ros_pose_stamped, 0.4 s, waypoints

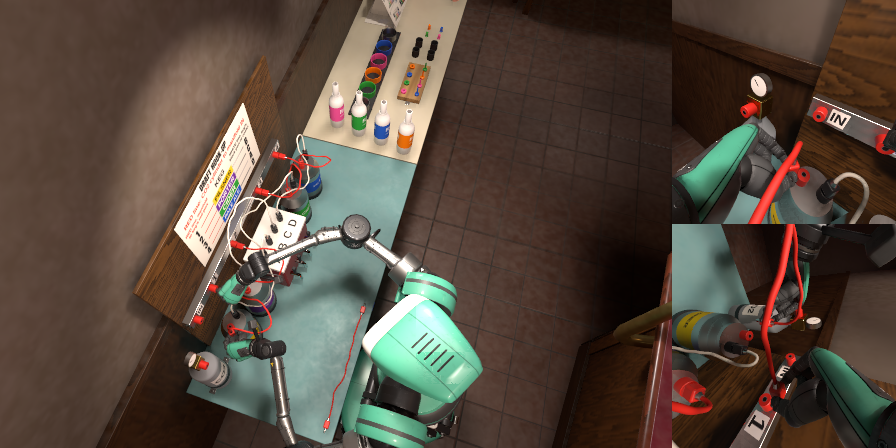R 677 -44 378, 69 -13 -71, 1 98 -17, 6, tips 17 31 124, 16 60 125, 7 45 63, -10 43 56, -22 42 51. L 620 74 290, 55 -47 -69, -65 -76 0, 5, tips 18 -33 124, 15 -61 125, 6 -45 62, -10 -43 55, -22 -42 51. Base. Camera 109 279 1857, 17 -41 -89, -95 -32 -4
right_pose: {position: {x: 0.6768, y: -0.0439, z: 0.3776}, orientation: {x: -0.029, y: 0.924, z: -0.083, w: 0.373}}
right_gripper: {position: 0.0057}
right_thumb: {thumb_x: 0.0175, thumb_y: 0.0315, thumb_z: 0.1240}
right_index: {index_x: 0.0156, index_y: 0.0595, index_z: 0.1253}
right_middle: {middle_x: 0.0067, middle_y: 0.0447, middle_z: 0.0628}
right_ring: {ring_x: -0.0102, ring_y: 0.0427, ring_z: 0.0561}
right_little: {little_x: -0.0220, little_y: 0.0420, little_z: 0.0505}
left_pose: {position: {x: 0.6201, y: 0.0735, z: 0.2901}, orientation: {x: 0.864, y: -0.316, z: 0.368, w: 0.137}}
left_gripper: {position: 0.0050}
left_thumb: {thumb_x: 0.0176, thumb_y: -0.0327, thumb_z: 0.1239}
left_index: {index_x: 0.0155, index_y: -0.0607, index_z: 0.1253}
left_middle: {middle_x: 0.0063, middle_y: -0.0447, middle_z: 0.0624}
left_ring: {ring_x: -0.0100, ring_y: -0.0432, ring_z: 0.0555}
left_little: {little_x: -0.0218, little_y: -0.0421, little_z: 0.0508}
base: {forward: 0.0000, left: 0.0000, turn_left: 0.000}

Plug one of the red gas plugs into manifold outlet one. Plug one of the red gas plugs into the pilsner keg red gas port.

right_pose: {position: {x: 0.6823, y: -0.0471, z: 0.3460}, orientation: {x: -0.041, y: 0.923, z: -0.078, w: 0.374}}
right_gripper: {position: 0.0000}
right_thumb: {thumb_x: 0.0195, thumb_y: 0.0665, thumb_z: 0.1080}
right_index: {index_x: 0.0228, index_y: 0.0243, index_z: 0.1061}
right_middle: {middle_x: 0.0067, middle_y: 0.0448, middle_z: 0.0627}
right_ring: {ring_x: -0.0105, ring_y: 0.0421, ring_z: 0.0558}
right_little: {little_x: -0.0217, little_y: 0.0421, little_z: 0.0504}
left_pose: {position: {x: 0.6456, y: 0.0558, z: 0.2856}, orientation: {x: 0.860, y: -0.317, z: 0.376, w: 0.134}}
left_gripper: {position: 0.0000}
left_thumb: {thumb_x: 0.0209, thumb_y: -0.0668, thumb_z: 0.1078}
left_index: {index_x: 0.0232, index_y: -0.0255, index_z: 0.1070}
left_middle: {middle_x: 0.0062, middle_y: -0.0448, middle_z: 0.0624}
left_ring: {ring_x: -0.0102, ring_y: -0.0435, ring_z: 0.0552}
left_little: {little_x: -0.0214, little_y: -0.0421, little_z: 0.0508}
